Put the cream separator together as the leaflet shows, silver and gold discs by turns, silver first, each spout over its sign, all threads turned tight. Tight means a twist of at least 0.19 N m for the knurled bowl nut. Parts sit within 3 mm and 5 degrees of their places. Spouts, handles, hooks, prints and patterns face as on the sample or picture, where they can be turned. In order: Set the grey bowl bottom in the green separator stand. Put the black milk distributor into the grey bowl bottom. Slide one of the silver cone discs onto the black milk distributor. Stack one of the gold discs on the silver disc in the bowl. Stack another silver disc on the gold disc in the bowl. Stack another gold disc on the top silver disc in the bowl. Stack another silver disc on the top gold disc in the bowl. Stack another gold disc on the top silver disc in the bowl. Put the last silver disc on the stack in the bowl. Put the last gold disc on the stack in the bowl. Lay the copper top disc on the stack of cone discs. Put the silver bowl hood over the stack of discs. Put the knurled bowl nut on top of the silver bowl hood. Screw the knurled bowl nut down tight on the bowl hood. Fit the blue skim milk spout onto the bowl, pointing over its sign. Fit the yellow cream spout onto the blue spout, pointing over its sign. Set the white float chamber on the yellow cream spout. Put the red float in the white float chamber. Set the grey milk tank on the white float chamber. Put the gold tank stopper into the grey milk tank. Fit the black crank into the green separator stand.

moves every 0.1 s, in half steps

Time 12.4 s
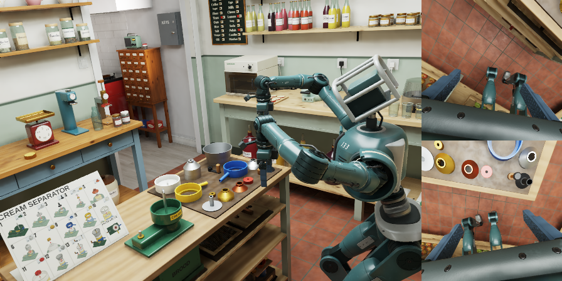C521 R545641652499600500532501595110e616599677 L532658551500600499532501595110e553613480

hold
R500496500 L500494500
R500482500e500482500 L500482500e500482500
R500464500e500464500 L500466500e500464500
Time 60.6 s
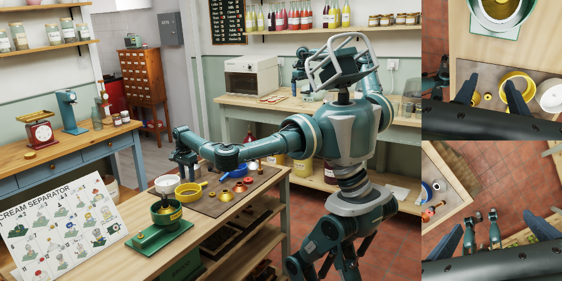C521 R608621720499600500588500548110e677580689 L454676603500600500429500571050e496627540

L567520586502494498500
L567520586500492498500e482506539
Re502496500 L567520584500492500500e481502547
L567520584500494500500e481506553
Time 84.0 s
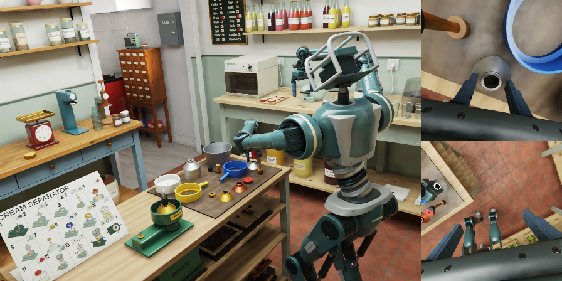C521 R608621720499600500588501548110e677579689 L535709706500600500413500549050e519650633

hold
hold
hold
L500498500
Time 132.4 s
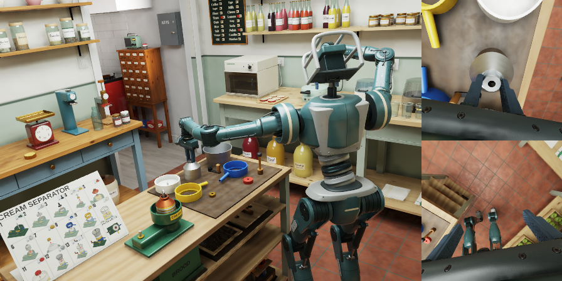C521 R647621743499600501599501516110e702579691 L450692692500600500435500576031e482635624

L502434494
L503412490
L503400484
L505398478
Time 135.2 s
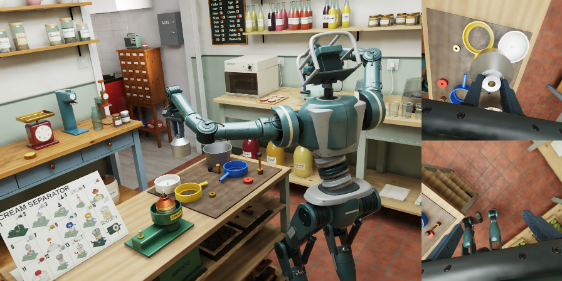C521 R625621742499600500596501529110e686579698 L441644652500600500425500566031e478621595

B489519571
B489519573
B490519572
B491517567
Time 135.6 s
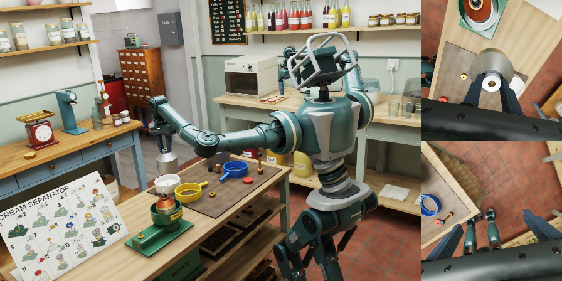C521 R590621734499600500587500549110e660579705 L430644607500600500413500548031e479621559

B491515558
B493513548
B495510536
L500498502 B497506521
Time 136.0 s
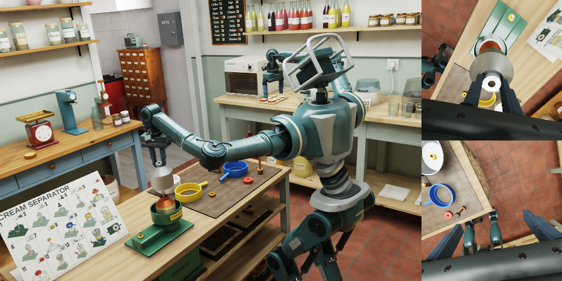C521 R569621725499600500579500561110e641579706 L429644577500600500407500536031e484621535

hold
hold
hold
hold
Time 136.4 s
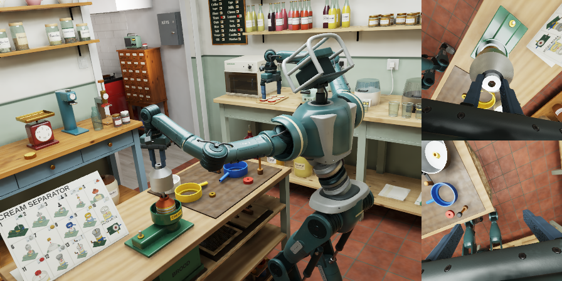C521 R566621724499600500578501563110e639579706 L429644572500600500406500534031e484621533

L500500498500498500500
hold
hold
L500510500
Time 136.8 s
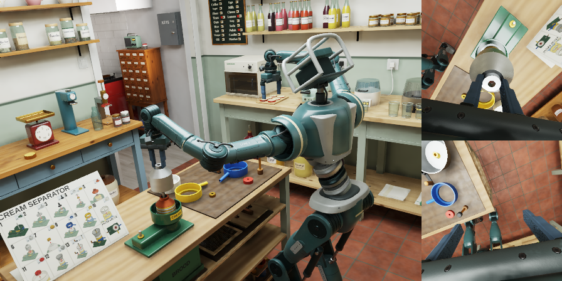C521 R566621724499600500578501563110e639579706 L429644572500600500406500533031e484621533

L500522502
L502540502
L500554500
L500562498
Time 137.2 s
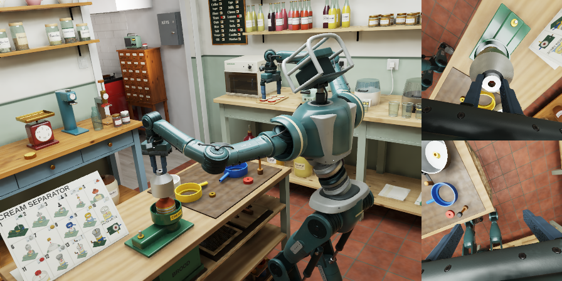C521 R566621724499600500578501563110e639579706 L429652572500600500406500533031e485623531

L500560500
L500552502
L500542500
L500536500
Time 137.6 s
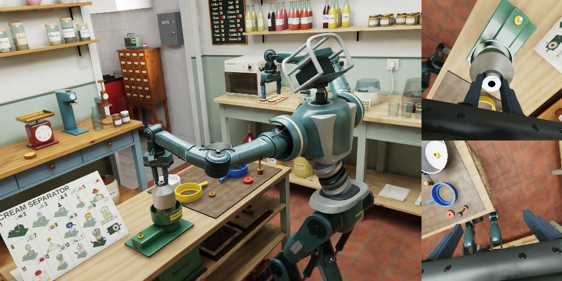C521 R566621724499600500578501563110e639579706 L429664572500600500406500533031e487626528

L500532500
L500528500
L502524500
L502522500
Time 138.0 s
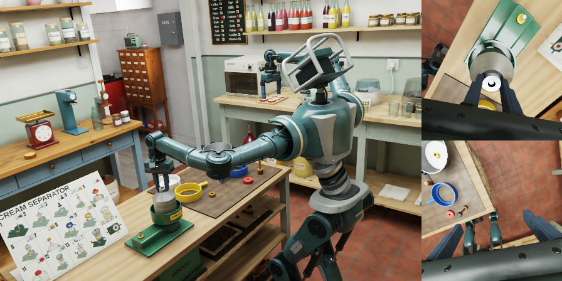C521 R566621724499600500578501563110e639579706 L429671572500600500406500533031e488627527

L500522500
L500520500
L500516500
hold
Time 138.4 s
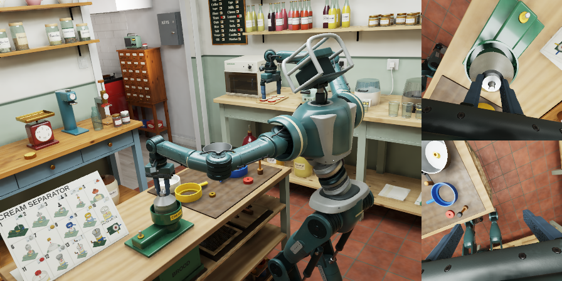C521 R566621724499600500578501563110e639579706 L429675572500600500406500533031e488627527

hold
hold
L500502500500500500517
hold
hold
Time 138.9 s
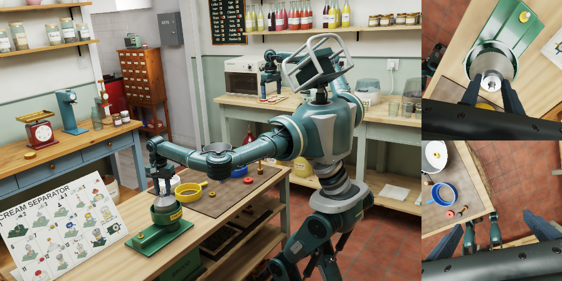C521 R566621724499600500578501563110e639579706 L429675572500600500406500533037e488627527

hold
hold
hold
L500490500
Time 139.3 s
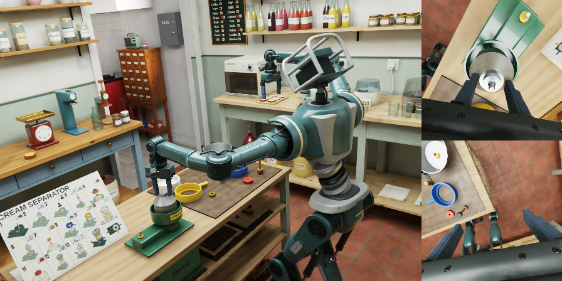C521 R566621724499600500578501563110e639579706 L429675572500600500406500533048e488627527

L502472502
L513464517500494500500
L530470538500482500500
L543488555500472500497
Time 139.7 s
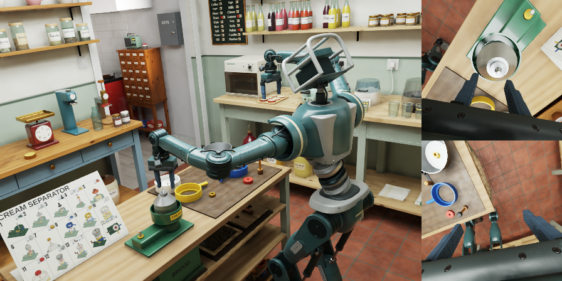C521 R566621724499600500578501563110e639579706 L433669578500600500403500524048e488627527

L547506561500466500500
L547520561500464498500
L547528559500462498500
L549532561500462498500
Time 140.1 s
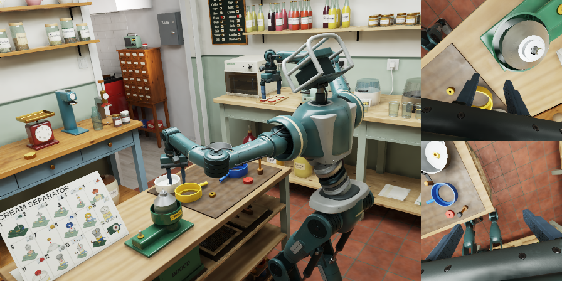C521 R566621724499600500578501563110e639579706 L443674591500600499400500497045e486626529

L549536561500462498500
L547538561500460500500
L547538561502460500500e486490527
L547538561502462500500e484488531
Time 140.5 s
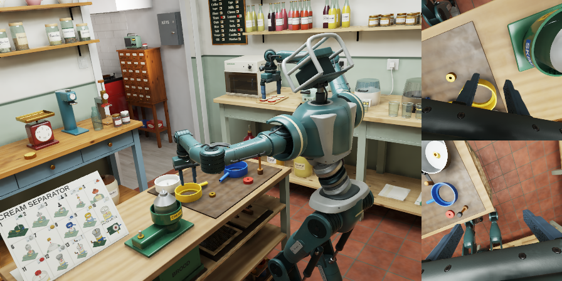C521 R566621724499600500578501563110e639579706 L453681602500600499404500472045e483625534

L547538561502462500500e482488537
L547542559500462498500
L547542561500462498500
L549546561500462498500
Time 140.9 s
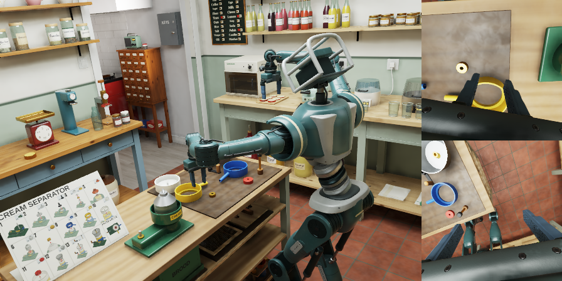C521 R566621724499600500578501563110e639579706 L464691617500600499418500443045e479623544

L549546561502460500500
L547548557502462500500
L543552555500466500500e482502563
L534548544500476500500e487504555
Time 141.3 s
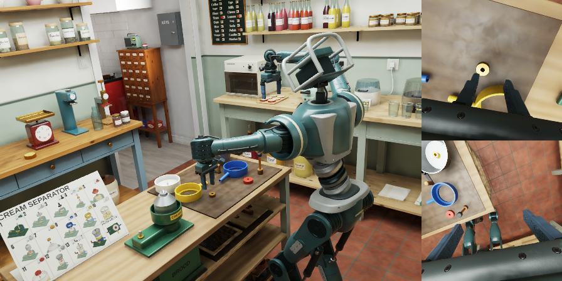C521 R566621724499600500578501563110e639578706 L474702629500600499435500424045e474623557

L520540527e494504540
L509526513
hold
hold
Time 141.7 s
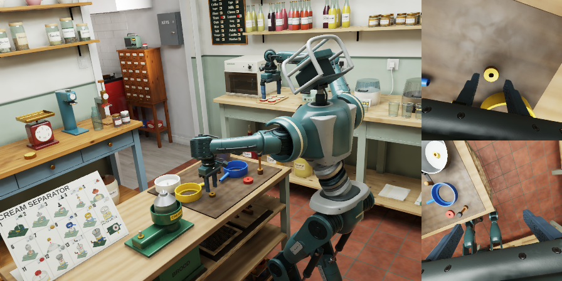C521 R566621724499600500578501563110e639580706 L476706632500600500437500422045e473624562

hold
L500502500
L500510500
L500522500
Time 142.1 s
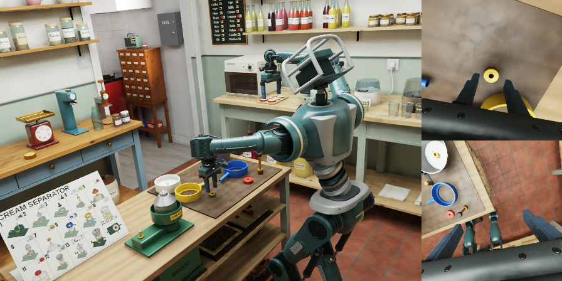C521 R566621724499600500578501563110e639580706 L476708632500600500437500422045e473624562

L500530502
L500534502
L502530500
L502520500
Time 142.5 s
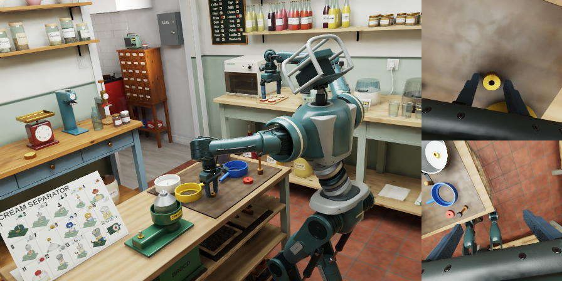C521 R566621724499600500578501563110e639580706 L476714632500600500437500423045e473626565

L500510500
L498506500
hold
L500500500
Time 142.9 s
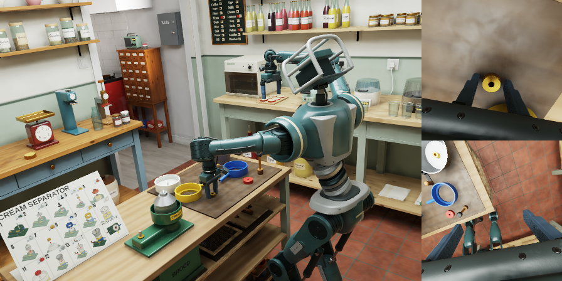C521 R566621724499600500578501563110e639580706 L476715632500600500437500423045e473627565

L500498500500500500476
hold
L500500500
hold
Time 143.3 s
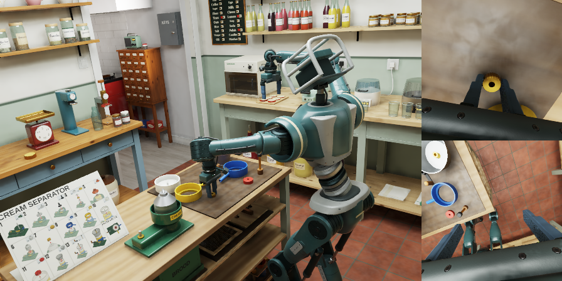C521 R566621724499600500578501563110e639580706 L476715632500600500437500422031e473627565

hold
hold
L500490500
L500472500
L498450498500492500500
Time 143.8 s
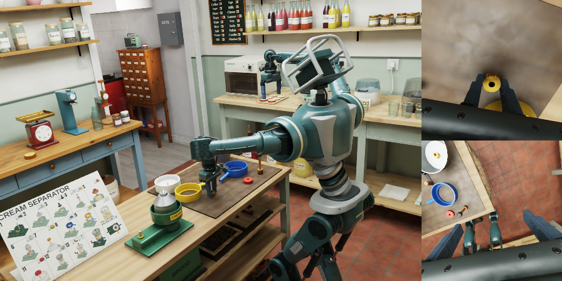C521 R566621724499600500578501563110e639580706 L476711632500600500437500422031e473626564

L496434494500478500500
L493426490500466500500
L487424483500462500500e508476466
L481426475500462498500e510478463
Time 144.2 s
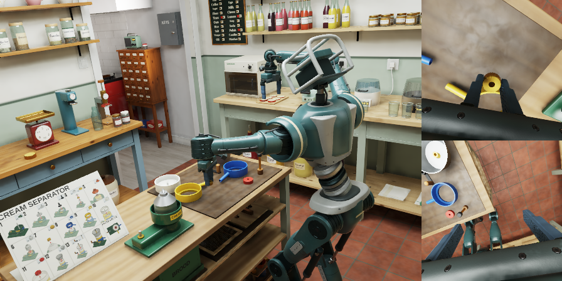C521 R566621724499600500578501563110e639580706 L474695629500600500459500409031e474622557

L476430469500462498500
L472436462500462500500
L466442458498462500500
L463448454498462500500
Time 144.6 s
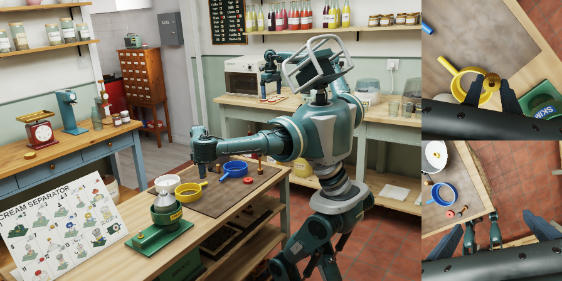C521 R566621724499600500578501563110e639580706 L467682621500600500486500401031e477620548

L459454448500462500500
L457458445500462500500
L455464443500462500500
L453470441500462500500
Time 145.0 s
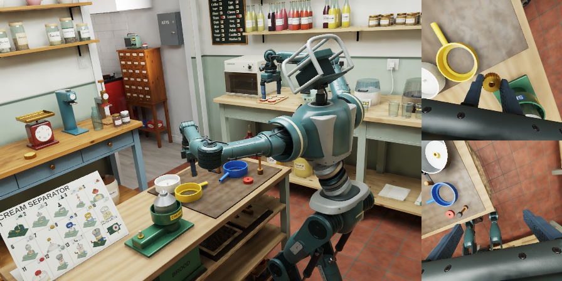C521 R566621724499600500578501563110e639580706 L459674610500600501512501401031e481622538

L453474439498462500500
L451476439498462500500
L451478439500462502500
L451480439500462502500
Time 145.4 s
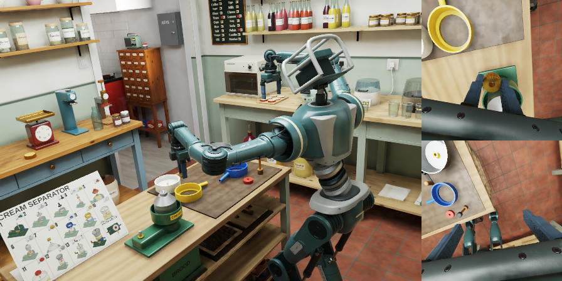C521 R566621724499600500578501563110e639580706 L447668595500600501543501410031e484625532

L452482437498462500500
L452482437498462500500
L452484437500462500500
L453488439500464500500
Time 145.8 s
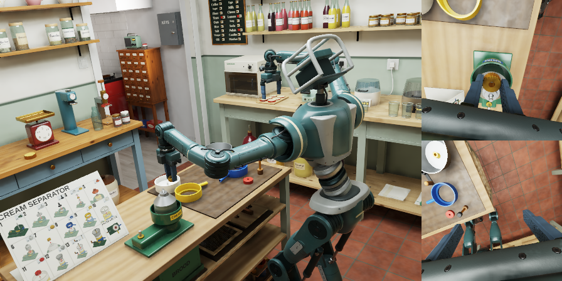C521 R566621724499600500578501563110e639580706 L436664582500600500567500426031e486627529

L455496441500466500500
L463504452500474502500
L474512466498486502500
L485512483
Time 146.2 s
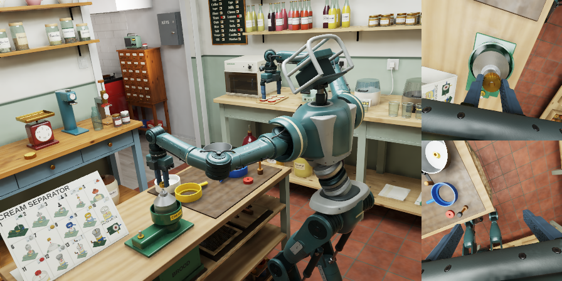C521 R566621724499600500578501563110e639580706 L430665573500600500578500437031e487627528

L494506494500500500500
hold
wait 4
L500500502
hold
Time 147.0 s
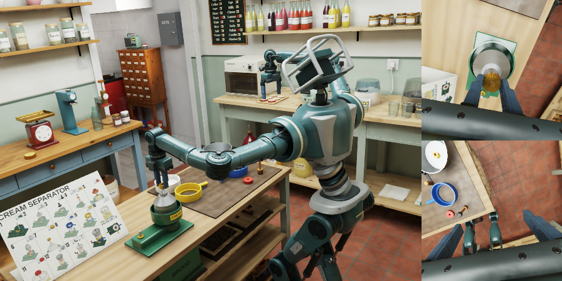C521 R566621724499600500578501563110e639580706 L429666572500600500578500437031e487627528

hold
hold
L500506500
L498512500498500502500
L498516498
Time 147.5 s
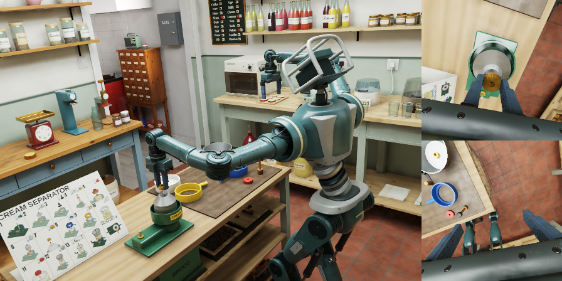C521 R566621724499600500578501563110e639580706 L429668572499600499578500437031e487627528

L500514498
L500512500
L500510500
L500506500
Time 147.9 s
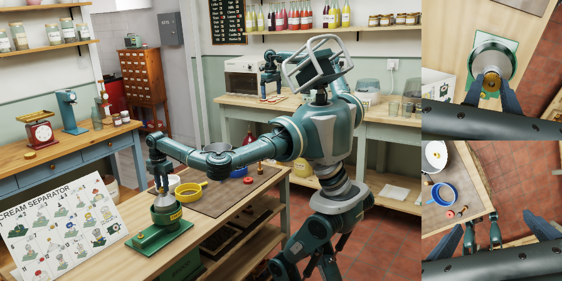C521 R566621724499600500578501563110e639580706 L429670572499600499578500437031e488628527

hold
hold
L500504500500522500500
L500504500500550500500
L500504500498578500500
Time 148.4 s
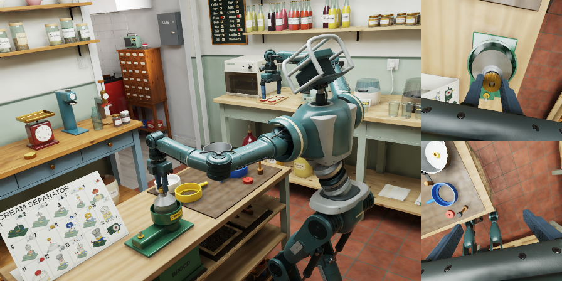C521 R566621724499600500578501563110e639580706 L429670572499600499566500425031e488628527

L500504500498598500500
L502504500498608500500
L502504500498612500500
L502504500498612498500
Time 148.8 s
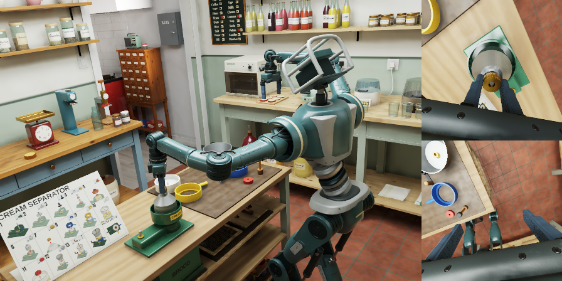C521 R566621724499600500578501563110e639580706 L429670572499600499495499400031e488628527

L502504500496612498500
L500504500496612500500
L500504500498612500500
L500504500498612500500
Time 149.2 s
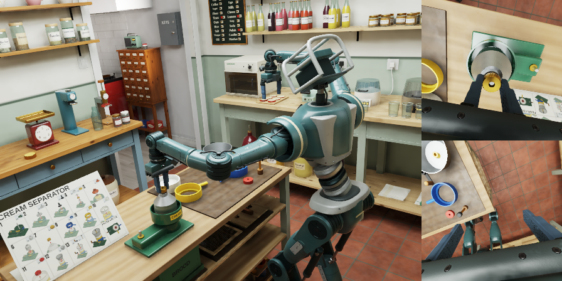C521 R566621724499600500578501563110e639580706 L429671572499600499424499435031e488628527

L500504500498612500500
L500504500496610500500
L500504500498610500500
L500504500498612500500
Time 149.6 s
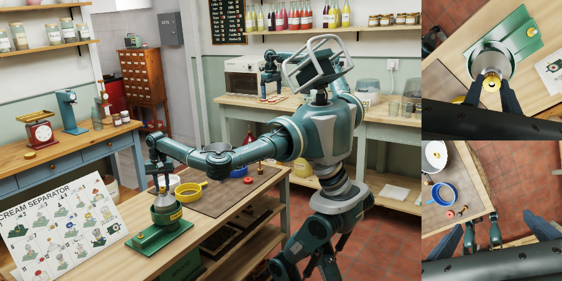C521 R566621724499600500578501563110e639580706 L429671572499600499400499501031e488628527

L500504500498612500500
L500504500498612500500
L500504500498612500500
L500502500498612500500
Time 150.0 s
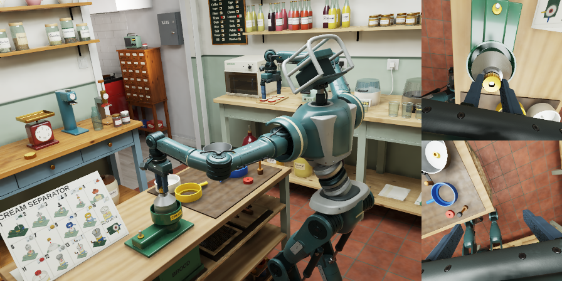C521 R566621724499600500578501563110e639580706 L429671572499600499433500574031e488628527

L500502500498612500500
L500502500498612500500
L500502500498606500500
L500502500498586500500
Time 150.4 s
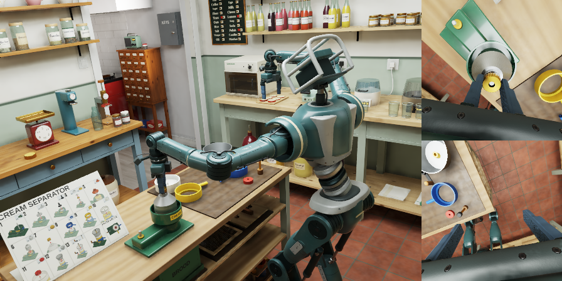C521 R566621724499600500578501563110e639580706 L429671572499600500510500600031e488628527

L500502500498562500500
L500502500498534500500
L500502500498512500500
hold
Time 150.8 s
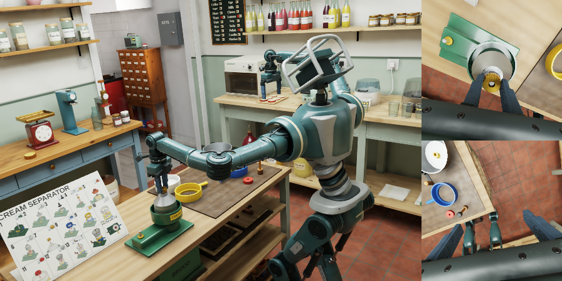C521 R566621724499600500578501563110e639580706 L429671572499600500547501588031e488627527

hold
L500504500498500500510
hold
hold
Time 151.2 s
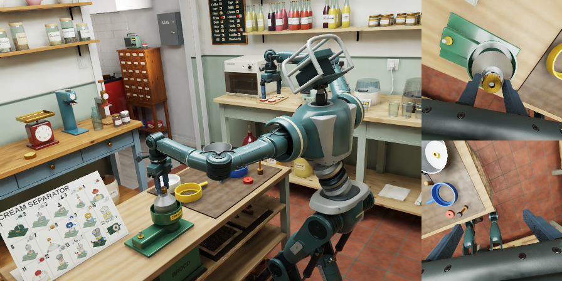C521 R566621724499600500578501563110e639580706 L429671572499600499547501588041e488627527

hold
L500498500500486500500
L500498500500464500500
L500500500502438500500
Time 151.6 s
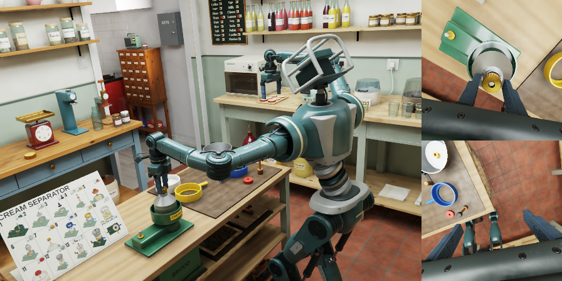C521 R566621724499600500578501563110e639580706 L429671572499600499530501595041e488627527

L500500500502412500500
L500500500502394500500
L500500500502390498500
L500500500502390498500
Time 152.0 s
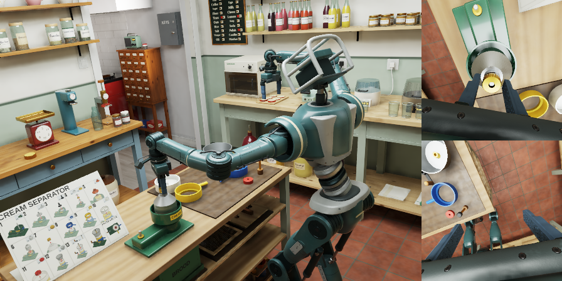C521 R566621724499600500578501563110e639580706 L429671572500600500455500589041e488627527

L500500500500390498500
L502500500500388500500
L500500502502388500500
L500500500502390500500
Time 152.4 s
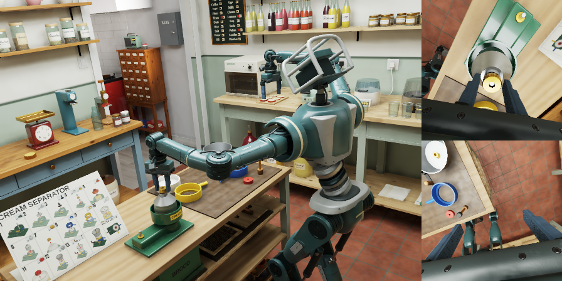C521 R566621724499600500578501563110e639580706 L429671572500600500404500527041e488627527

L500500500502390500500
L500500500502390500500
L500500500502388500500
L500500500502388498500
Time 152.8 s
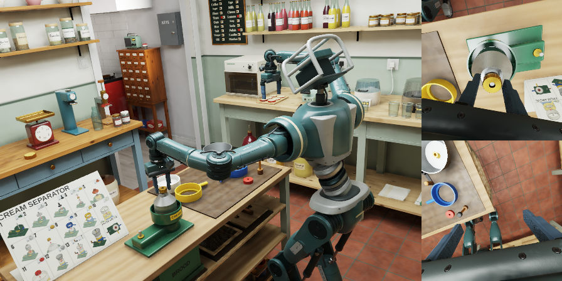C521 R566621724499600500578501563110e639580706 L429671572499600500410499456041e488627527

L500500500502390498500
L500500500502390500500
L500500500500390500500
L500500500500388498500
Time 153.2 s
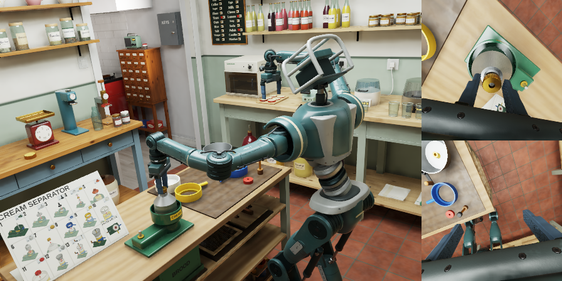C521 R566621724499600500578501563110e639580706 L429671572499600500481500402041e488627526

L498502500502388498500
L498500500502390500500
L500500500502390500500
L502500500502390500500
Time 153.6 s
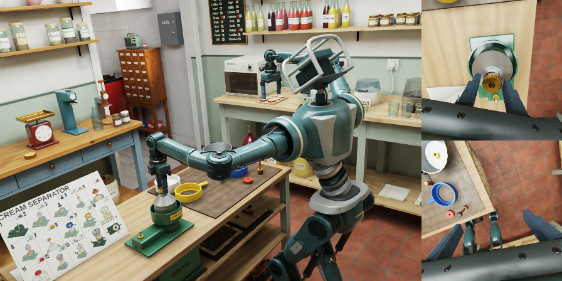C521 R566621724499600500578501563110e639580706 L429671572498600500560501420041e488627526

L500500500502390498500
L500500500500388498500
L500500500500388498500
L500500500502390500500
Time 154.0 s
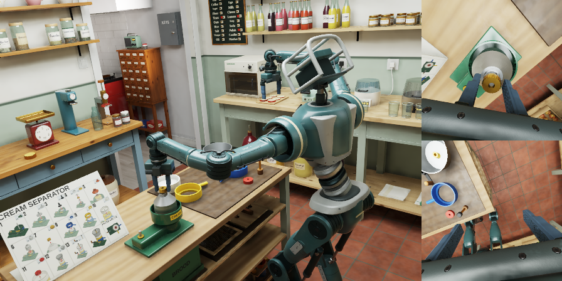C521 R566621724499600500578501563110e639580706 L429671572498600499599501490041e488627527

L500500500502390500500
L500500500502402500500
L500500500502424498500
L500500500500450498500
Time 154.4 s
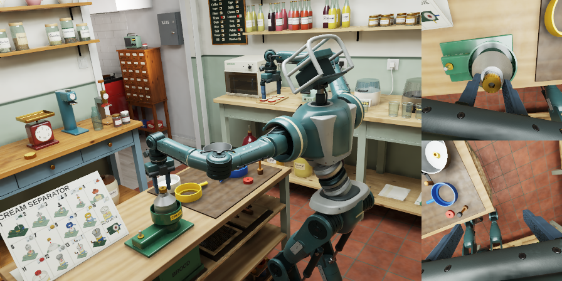C521 R566621724499600500578501563110e639580706 L429671572499600499585501552041e488627527

L500500500500478500500
hold
hold
L500500500500500500480
